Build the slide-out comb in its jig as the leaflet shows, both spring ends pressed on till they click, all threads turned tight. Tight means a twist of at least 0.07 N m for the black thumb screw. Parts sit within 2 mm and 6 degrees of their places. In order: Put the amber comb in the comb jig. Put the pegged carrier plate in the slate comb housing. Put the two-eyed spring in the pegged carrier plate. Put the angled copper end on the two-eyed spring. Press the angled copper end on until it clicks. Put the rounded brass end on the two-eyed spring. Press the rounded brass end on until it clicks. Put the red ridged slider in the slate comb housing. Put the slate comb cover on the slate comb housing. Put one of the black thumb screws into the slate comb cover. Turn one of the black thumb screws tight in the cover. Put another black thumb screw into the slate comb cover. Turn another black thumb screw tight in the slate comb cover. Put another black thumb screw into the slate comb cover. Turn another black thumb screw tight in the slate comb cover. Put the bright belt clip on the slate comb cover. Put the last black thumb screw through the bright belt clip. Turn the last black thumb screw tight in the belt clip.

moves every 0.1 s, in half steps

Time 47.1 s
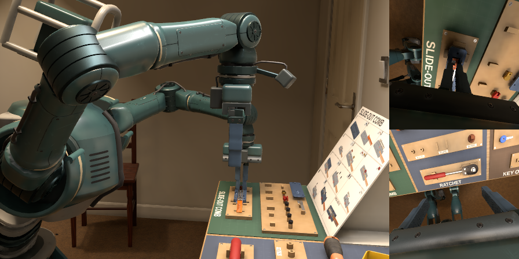C510 R519548451500600500492500400110e463507402 L538602577500600499599500487008e481542627

L500502500500500500507
hold
hold
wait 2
L500498500
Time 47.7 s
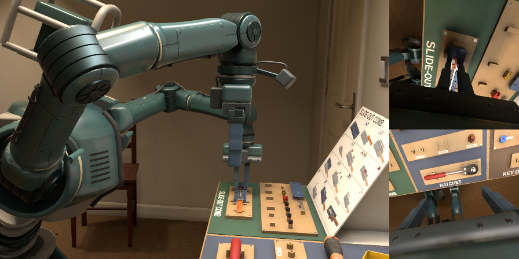C510 R519548451500600500492500400110e463507402 L538602576500600499599500487015e481542627

L502494499
L514494495
L522496493
L518502494502500500500
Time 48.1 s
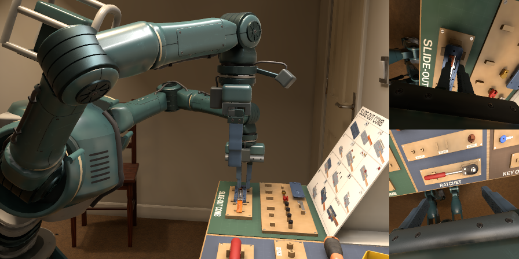C510 R519548451500600500492500400110e463507402 L540601576500600499599500487015e482541626

L507504498
L500506500
L500510500
L500514500
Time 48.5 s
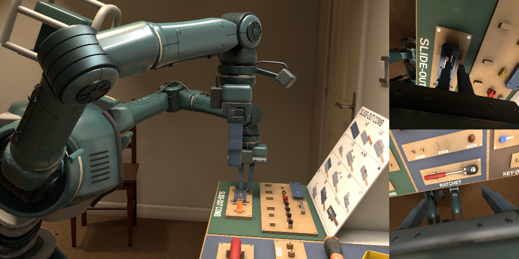C510 R519548451500600500492500400110e463507402 L541602575500600500599500487015e483541625

L502520500
L502526500
L502532500
L502532500
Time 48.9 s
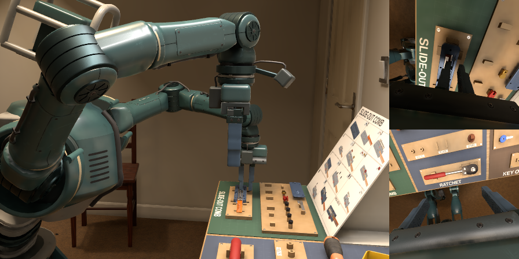C510 R519548450501600500492500400110e463507402 L541603575500600501599500487015e484541625

L502530500
L500518500
L500506502e493496504
L500504500
